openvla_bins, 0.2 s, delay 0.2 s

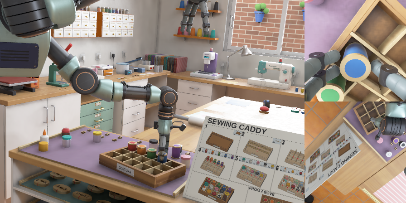R 145 -244 1280, -8 97 21, -36 -22 90, 126, tips 0 -75 146, 12 74 147, -12 74 147. L 40 208 1504, -7 97 22, -11 21 -97, 39, tips 0 28 145, 12 -27 147, -12 -28 147. Base. Camera 1436, 7 -97 -21

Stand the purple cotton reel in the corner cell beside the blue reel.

128 128 128 128 128 128 255 128 128 128 128 128 128 128 128 128 122 117 134 128 128 128 79 128 128 128 128 128 128 128 128 128 128 128 128
